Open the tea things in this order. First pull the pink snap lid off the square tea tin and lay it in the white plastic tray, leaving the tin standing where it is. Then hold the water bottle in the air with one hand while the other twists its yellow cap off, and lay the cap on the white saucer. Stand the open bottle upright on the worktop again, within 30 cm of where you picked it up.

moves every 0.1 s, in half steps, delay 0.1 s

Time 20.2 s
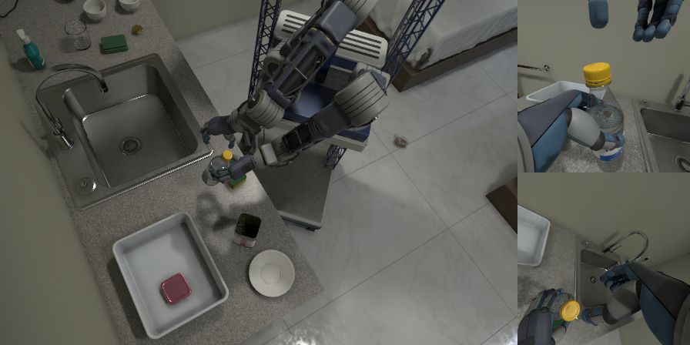C563 R494735388500600500402500522054t512506604i518572605m503573605r489573602e568651440 L494768388422553534546511588049t513490605i517429606m503427605r489430602e577676389

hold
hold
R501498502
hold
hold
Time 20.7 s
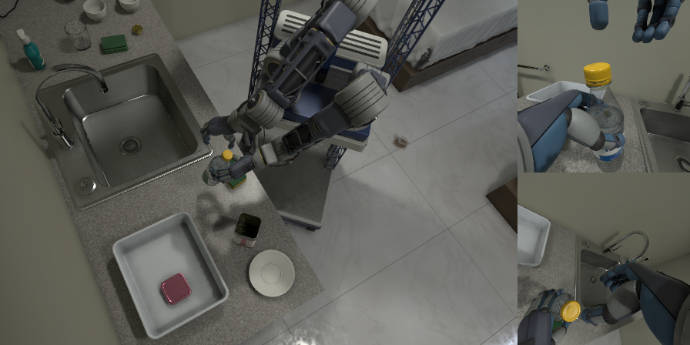C563 R494735388500600500402500522054t512506604i518572605m503573605r489573602e568651440 L494768388422553534546511588049t513490605i517429606m503427605r489430602e577676389

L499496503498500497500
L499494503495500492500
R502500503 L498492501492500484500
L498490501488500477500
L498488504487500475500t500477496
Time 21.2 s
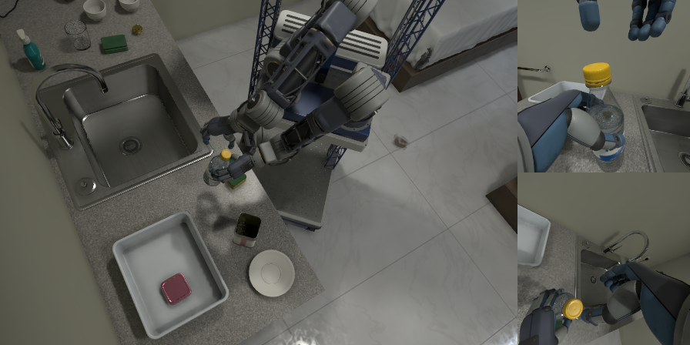C563 R494735388500600500402500522054t512506604i518572605m503573605r489573602e568651440 L494768388428561532547510588049t513490605i517429606m503427605r489430602e576670395

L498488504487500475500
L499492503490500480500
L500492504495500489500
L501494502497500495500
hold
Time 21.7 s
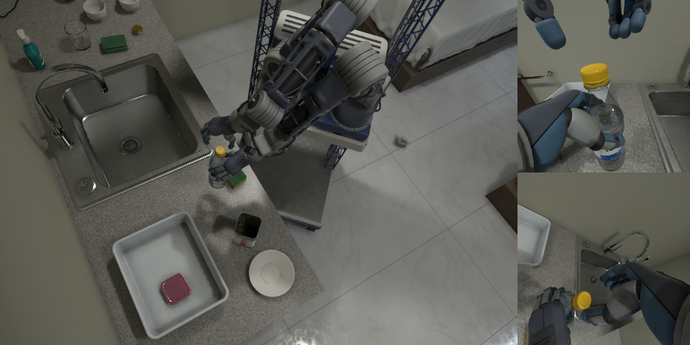C563 R494735388500600500402500522054t512506604i518572605m503573605r489573602e568651439 L494767388439575527549509587049t512490605i518429606m503427605r489429602e575665403

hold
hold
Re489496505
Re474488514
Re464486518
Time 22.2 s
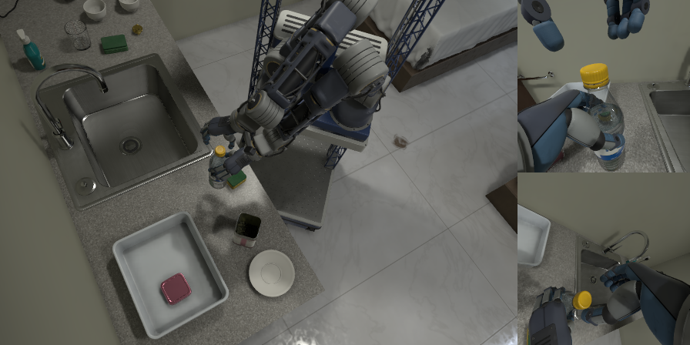C563 R494735388500600500402500522054t512506604i518572605m503573605r489573602e565650441 L494767388440575526549509587049t512490605i518429606m503427605r489429602e574665403

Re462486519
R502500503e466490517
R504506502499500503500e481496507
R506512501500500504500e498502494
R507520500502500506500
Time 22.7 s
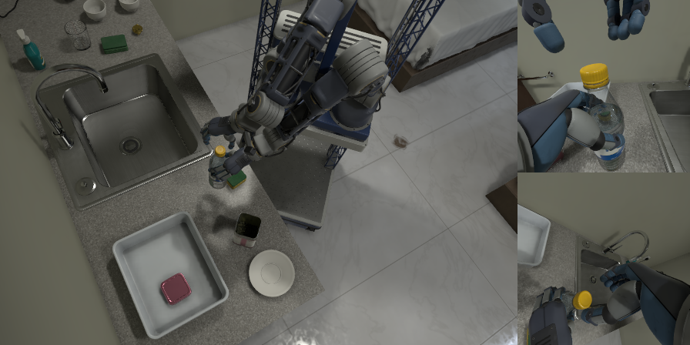C563 R494736388499600500402499522054t512506604i518572605m503573605r489573602e559648444 L494767388440575526549509587049t512490605i518429606m503427605r489429602e574665403

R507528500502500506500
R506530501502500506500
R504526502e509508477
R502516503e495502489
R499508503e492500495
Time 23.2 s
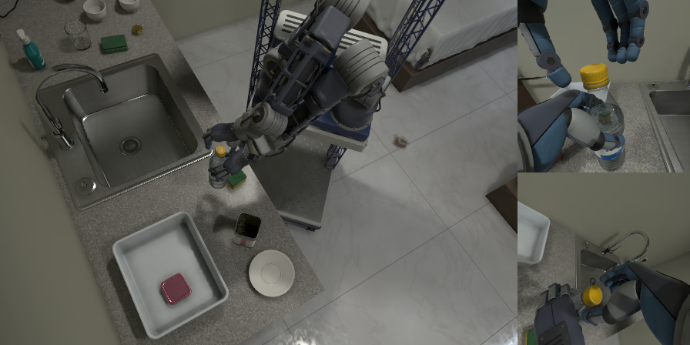C563 R495743388494600501403494522054t512506604i518572605m503573605r489573602e563650437 L494767388439575526549509587049t512490605i518429606m503427605r489429602e574665403

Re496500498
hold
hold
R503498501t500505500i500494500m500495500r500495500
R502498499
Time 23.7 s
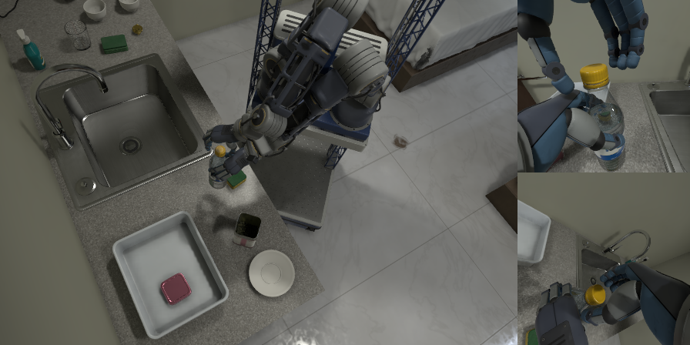C563 R495744388494600501403494522054t512506604i518572605m503573605r489573602e562650437 L494767388440575526549509587049t512490605i518429606m503427605r489429602e574665403

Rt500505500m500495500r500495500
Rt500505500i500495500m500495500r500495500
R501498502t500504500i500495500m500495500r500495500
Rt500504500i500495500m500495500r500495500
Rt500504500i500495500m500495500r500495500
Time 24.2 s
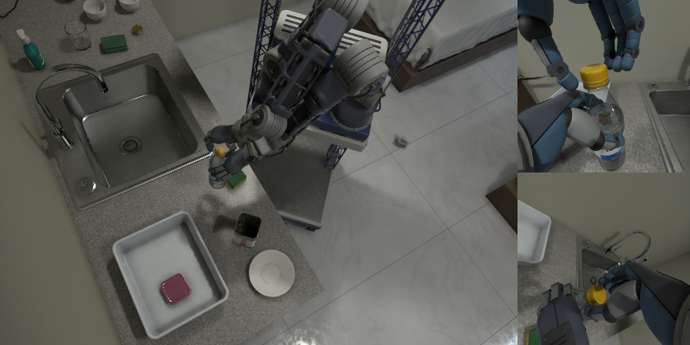C563 R495744388494600501403494522038t513513604i517563605m504565605r489565602e562650437 L494767388440575526549509587049t512490605i518429606m503427605r489429602e574665403

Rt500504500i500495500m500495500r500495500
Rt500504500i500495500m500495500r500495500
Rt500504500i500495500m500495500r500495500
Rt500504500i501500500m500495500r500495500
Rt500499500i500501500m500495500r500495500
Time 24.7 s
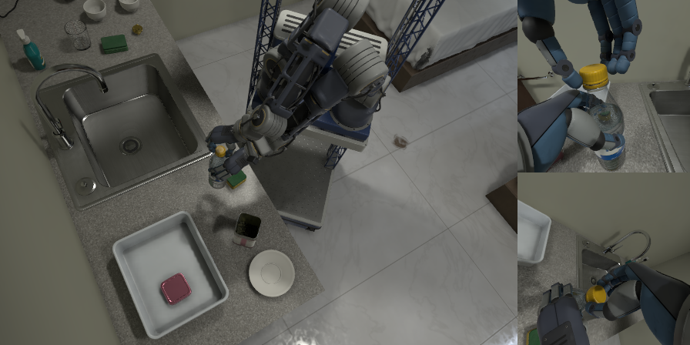C563 R495744388494600501403494522028t513517605i517558605m504558605r489558602e562650437 L494767388440575526549509587049t512490605i518429606m503427605r489429602e574665403

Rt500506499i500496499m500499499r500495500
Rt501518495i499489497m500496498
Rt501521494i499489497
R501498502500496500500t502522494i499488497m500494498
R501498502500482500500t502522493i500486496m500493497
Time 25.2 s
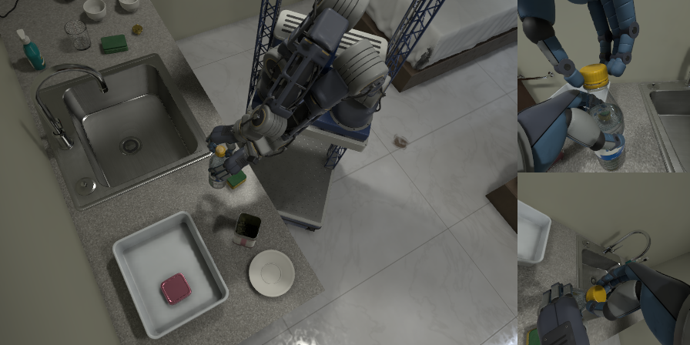C563 R495744388494600501403494522024t513520604i517557605m503557605r489552602e562650437 L494767388439575526549509587049t512490605i518429606m503427605r489429602e574665403

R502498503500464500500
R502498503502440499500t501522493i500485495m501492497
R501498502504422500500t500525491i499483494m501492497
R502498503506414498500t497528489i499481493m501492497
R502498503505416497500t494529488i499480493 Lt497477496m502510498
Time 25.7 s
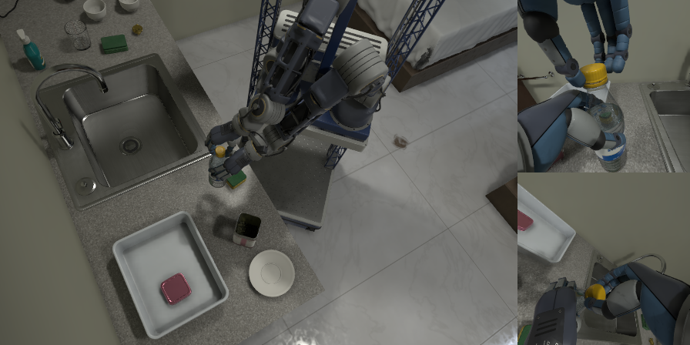C563 R495744388494600501404495473023t521521604i517558605m503554604r489552602e550645453 L494767388439575526548509587049t515490605i517429606m502428605r489430602e574665404

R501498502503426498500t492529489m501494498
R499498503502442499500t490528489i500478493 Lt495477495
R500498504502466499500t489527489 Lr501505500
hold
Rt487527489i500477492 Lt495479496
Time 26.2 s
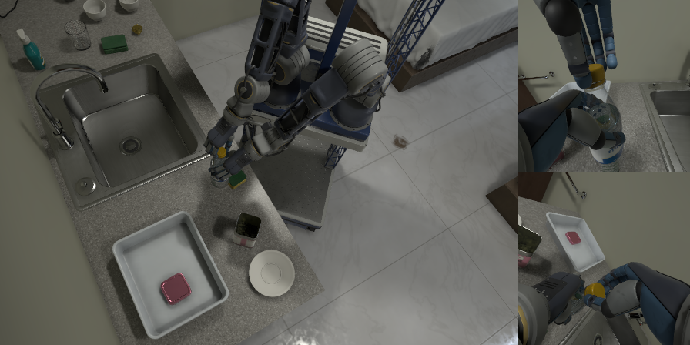C563 R495744388496600501429498429021t521523604i517559606m503554605r489552602e536644464 L494767388439575525548509587047t514489605i517430606m503429605r489430602e574665404

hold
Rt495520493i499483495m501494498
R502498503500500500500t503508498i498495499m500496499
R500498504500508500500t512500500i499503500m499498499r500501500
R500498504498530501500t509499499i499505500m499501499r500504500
